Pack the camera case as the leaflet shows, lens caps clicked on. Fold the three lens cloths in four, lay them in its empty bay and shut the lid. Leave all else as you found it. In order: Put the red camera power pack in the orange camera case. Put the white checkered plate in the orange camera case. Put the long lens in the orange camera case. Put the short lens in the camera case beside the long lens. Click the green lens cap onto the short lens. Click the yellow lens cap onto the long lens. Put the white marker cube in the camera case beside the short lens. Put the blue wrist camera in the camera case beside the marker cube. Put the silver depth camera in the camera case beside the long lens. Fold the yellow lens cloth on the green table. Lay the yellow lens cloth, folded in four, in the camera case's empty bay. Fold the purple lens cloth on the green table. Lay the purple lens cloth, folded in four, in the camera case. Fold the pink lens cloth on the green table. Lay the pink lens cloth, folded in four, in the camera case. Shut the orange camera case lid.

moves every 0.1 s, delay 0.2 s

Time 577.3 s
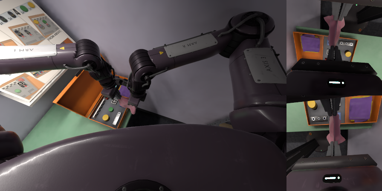C562 R486626306483598505529500596002e567540317 L464626313513599495470500405002e391536286 E494562

hold
hold
hold
hold
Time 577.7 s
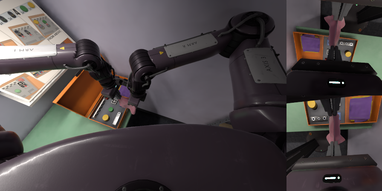C562 R486626306483598505529500596002e567540317 L464626313513599495470500405002e391536286 E494562

hold
hold
hold
R487502494 L487502494500500501500
R474504489500501501500 L474505490501501502500
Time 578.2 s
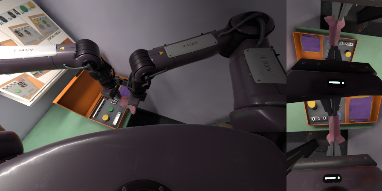C562 R486626306483598505529500596002e567540317 L464626313513599495470500405002e391536286 E494562

R467505487501501502500 L468506488501501502500
R467505488501501502500 L467506487501501502500
R469505488501501502500 L468506488501501503500
R470505488 L470505488501501503500
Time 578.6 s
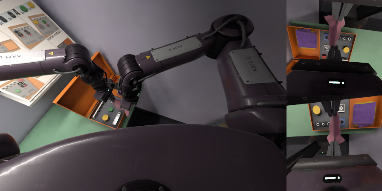C562 R475628302482598506530500595002e558542318 L453628310511599496469500405002e385537280 E494562

R471505488501501502500e469503497 L471505488501501503500e486502477
R470505488 L470506488501501503500e485502475
R470505488500501502500 L469506489
R472507489500501502500 L472507489500500502500
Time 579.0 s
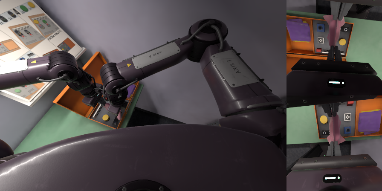C562 R461630297480598507532499595002e543544318 L439631305507600498468500405002e377539269 E494562

R485515496 L484515496500500502500
R498523504 L498524503
R505527508 L505527508
R506526510 L506525510
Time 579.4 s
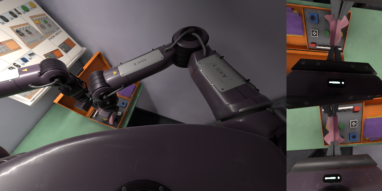C562 R452636295478597508533500595002e533548316 L430637303505600498468500405002e374542261 E494562

R507515516 L507515516501500500500
R509503523e513496504 L509503523e513498523
R511497526 L510497526e515496524
R511496526 L511496526e514495522
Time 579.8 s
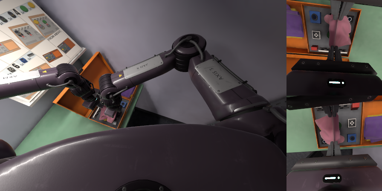C562 R454645301478597507532500595002e535553316 L432646309505600498468500405002e376545267 E494562

R510496526 L511496526
R509497524 L509497523
R506499513 L505499513
L503498504
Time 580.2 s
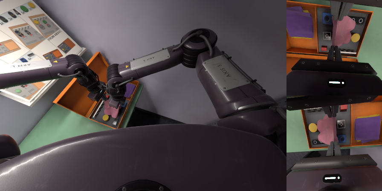C562 R458644313478597507532500595002e541550317 L436645320505600498468500405002e382543277 E494562

hold
R501499498
hold
hold
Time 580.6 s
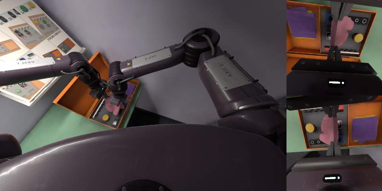C562 R459644315478597508532500595002e543550318 L437644323505600498468500405002e384543279 E494562

hold
R505503509 L504503509
R508507519501500501500 L507507519
R510509524 L508509524
